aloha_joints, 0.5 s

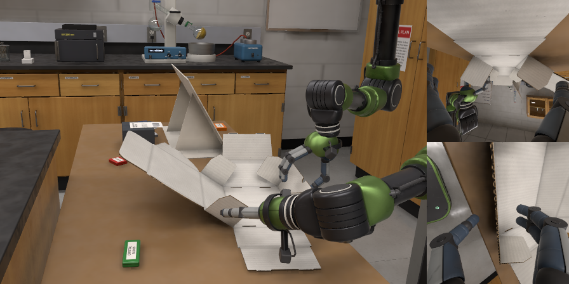R joints -40 -14 116 7 -110 42, 352 -33 54, 50 1 -86, 86 1 50, 64, tips 0 -42 145, 12 40 147, -12 39 146. L joints 26 1 84 69 -79 155, 467 186 65, -12 -84 -53, 98 -18 6, 126, tips 0 103 127, 12 -102 129, -12 -101 129. Torso joints 638. Base. Camera 692 947 464, -12 -95 -29, -99 11 3
[0.448, 0.013, 1.472, 1.204, -1.380, 2.700, 1.00, 0.000, 0.103, 0.127, 0.012, -0.102, 0.129, -0.012, -0.101, 0.129, -0.704, -0.246, 2.030, 0.116, -1.912, 0.725, 0.51, 0.000, -0.042, 0.145, 0.012, 0.040, 0.147, -0.012, 0.039, 0.146, 0.638, 0.000, 0.000, 0.000]

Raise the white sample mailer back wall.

[0.448, 0.013, 1.473, 1.204, -1.381, 2.700, 1.00, 0.000, 0.103, 0.126, 0.012, -0.103, 0.129, -0.012, -0.102, 0.129, -0.752, -0.289, 2.105, 0.082, -1.897, 0.755, 0.55, 0.000, -0.044, 0.145, 0.012, 0.043, 0.146, -0.012, 0.042, 0.146, 0.638, 0.000, 0.000, 0.000]
